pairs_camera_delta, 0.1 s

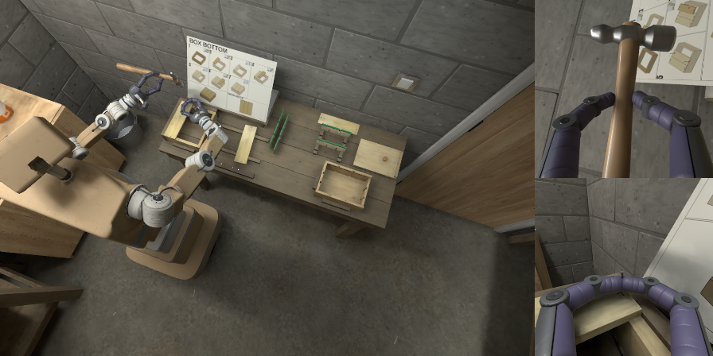R -403 -382 1500, -65 -70 28, 76 -62 20, 0, tips 0 -8 130, 0 4 130. L -476 -444 1327, 77 -64 0, 25 29 92, 15, tips 0 16 146, 0 -16 146. Base. Camera 1385, -1 -31 -95

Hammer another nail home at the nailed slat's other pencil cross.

R: position x=+0 y=+1 z=+2 thumb thumb_x=+0 thumb_y=+3 thumb_z=-2 index index_x=+0 index_y=-5 index_z=-3 | L: position x=+0 y=+1 z=+6 grip=-15 thumb thumb_x=+0 thumb_y=-29 thumb_z=-15 index index_x=+0 index_y=+37 index_z=-23 | base forward=+0 left=+0 turn_left=+0.0
